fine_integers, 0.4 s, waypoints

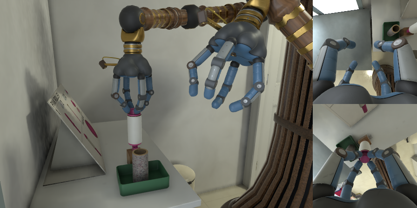R 745 257 221, 1 -1 -100, -88 -48 0, 28, tips 0 -24 178, 24 0 178, 0 24 178, -23 -1 178. L 544 481 301, 43 22 -88, 78 -57 24, 78, tips 0 49 179, 48 0 179, 0 -49 178, -49 0 179. Camera 698 944 394, -4 -97 -23, -100 4 0
74459,25720,22059,26988,-16034,138,2791,0,-2378,17787,2361,14,17761,6,2372,17804,-2340,-72,17767,54379,48140,30085,26613,14480,7800,7807,0,4882,17888,4842,-48,17864,27,-4885,17847,-4862,-10,17903

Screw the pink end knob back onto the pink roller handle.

74380,25790,21942,29443,-10967,55,3887,0,-2954,17867,2863,-36,17815,56,2872,17857,-2894,30,17817,54350,48195,30097,26615,14474,7802,7739,0,4890,17886,4911,-48,17860,27,-4909,17843,-4872,-17,17897
